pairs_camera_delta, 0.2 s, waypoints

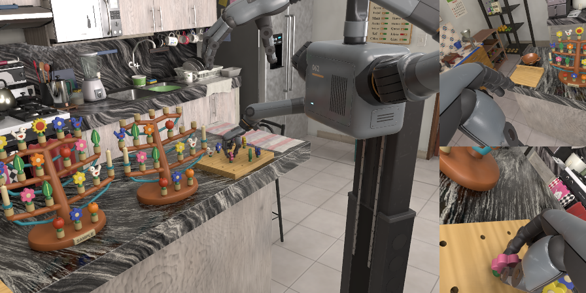R 50 36 1851, -4 94 33, -100 -3 -3, 3, tips 16 33 124, 25 60 125, 6 44 73, -13 40 64. L 38 -167 743, -7 77 63, 99 0 11, 96, tips 17 13 122, 29 -106 123, 6 -107 125, -18 -107 121. Base. Camera 743, -3 -94 -35

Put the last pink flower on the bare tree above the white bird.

R: position x=+0 y=-9 z=-3 rotation rx=+0.0 ry=-0.1 rz=+0.0 grip=-3 thumb thumb_x=+1 thumb_y=+6 thumb_z=-1 index index_x=-1 index_y=-6 index_z=-2 middle middle_x=+0 middle_y=+0 middle_z=-3 ring ring_x=+0 ring_y=+0 ring_z=-3 | L: position x=+0 y=+0 z=+0 | base forward=+0 left=+0 turn_left=+0.0
